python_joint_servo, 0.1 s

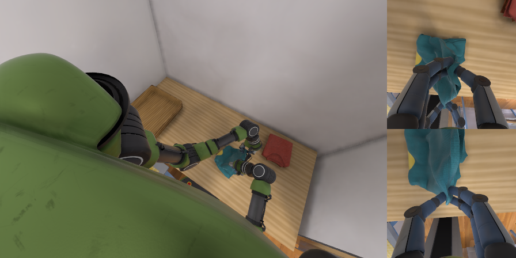R joints -12 -21 121 37 -85 102, 344 -102 149, 10 -1 -99, -1 -100 1, 1, tips 0 -16 144, 12 2 146, -12 2 146. L joints -32 16 82 36 -79 121, 479 -104 149, -5 0 -100, -1 -100 0, 0, tips 0 5 145, 12 -5 146, -12 -8 146. Torso joints 774. Base. Camera 86 33 960, 38 25 -89, 55 -84 0
right.servo_j([-0.208, -0.369, 2.106, 0.652, -1.484, 1.781])
right.gripper.move(0.001)
right.move_thumb(0.000, -0.016, 0.144)
right.move_index(0.012, 0.002, 0.146)
right.move_middle(-0.012, 0.002, 0.146)
left.servo_j([-0.554, 0.275, 1.424, 0.622, -1.372, 2.110])
left.gripper.move(0.000)
left.move_thumb(0.000, 0.005, 0.145)
left.move_index(0.012, -0.005, 0.146)
left.move_middle(-0.012, -0.008, 0.146)
torso.move(0.774)
base.move(0.000, 0.000, 0.000)

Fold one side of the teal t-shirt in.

right.servo_j([-0.214, -0.368, 2.108, 0.651, -1.482, 1.788])
right.gripper.move(0.000)
right.move_thumb(0.000, 0.005, 0.135)
right.move_index(0.012, -0.014, 0.137)
right.move_middle(-0.012, -0.015, 0.137)
left.servo_j([-0.551, 0.273, 1.430, 0.622, -1.377, 2.109])
left.move_thumb(0.000, -0.017, 0.132)
left.move_index(0.012, 0.012, 0.138)
left.move_middle(-0.012, 0.008, 0.138)
